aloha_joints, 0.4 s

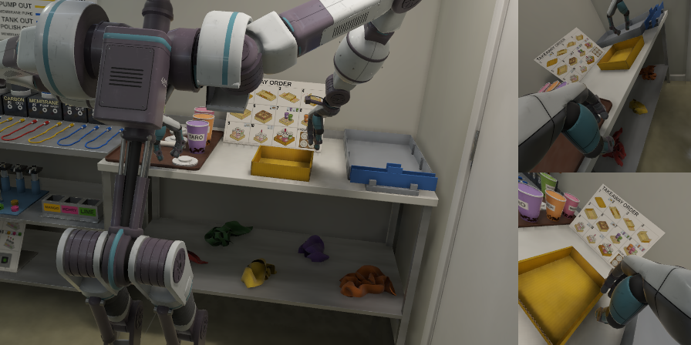R joints -14 128 -1 114 35 -9 82, 648 -420 918, 0 0 -100, 96 29 0, 33, tips 21 32 153, 30 84 154, 6 85 155. L joints 93 59 -98 143 30 -61 59, 466 81 880, 2 -1 -100, -79 61 -2, 40, tips 21 -29 152, 30 -88 154, 6 -91 154. Torso joints 466. Base. Camera -1120 -403 1452, 93 10 -35, 13 -99 6
[1.629, 1.032, -1.704, 2.493, 0.527, -1.057, 1.029, 0.34, 0.021, -0.029, 0.152, 0.030, -0.088, 0.154, 0.006, -0.091, 0.154, -0.250, 2.234, -0.009, 1.996, 0.619, -0.152, 1.423, 0.27, 0.021, 0.032, 0.153, 0.030, 0.084, 0.154, 0.006, 0.085, 0.155, 0.466, 0.000, 0.000, 0.000]

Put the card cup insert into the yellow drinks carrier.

[1.472, 1.172, -1.784, 2.473, 0.297, -0.902, 1.014, 0.34, 0.022, -0.027, 0.154, 0.030, -0.089, 0.155, 0.006, -0.088, 0.155, -0.132, 2.284, -0.100, 2.024, 0.644, -0.080, 1.423, 0.35, 0.021, 0.025, 0.153, 0.030, 0.090, 0.154, 0.006, 0.090, 0.155, 0.467, 0.000, 0.000, 0.000]
